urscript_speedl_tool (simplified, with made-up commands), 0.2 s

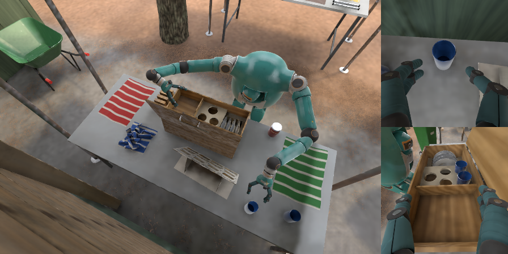R -105 1072 843, 77 53 -36, -42 -1 -91, 126, tips 0 -75 146, 12 74 147, -12 74 147. L 356 1246 225, -29 74 -60, -90 0 43, 83, tips 0 51 145, 12 -50 147, -12 -50 146. Base. Camera 1382, -3 87 49, 100 3 0

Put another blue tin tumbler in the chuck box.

right: speedl(in_tool([0.000, 0.000, 0.000, 0.00, 0.00, 0.00]), a=5)
right: rq_move(0)
right: set_thumb([0.000, 0.000, 0.000])
right: set_index([0.000, 0.000, 0.000])
right: set_middle([0.000, 0.000, 0.000])
left: speedl(in_tool([0.018, -0.009, 0.080, -0.01, 0.02, 0.00]), a=5)
left: rq_move(85)
left: set_thumb([0.000, 0.000, 0.000])
left: set_index([0.000, 0.000, 0.000])
left: set_middle([0.000, 0.000, 0.000])
set_base([0.000, 0.000, 0.00])
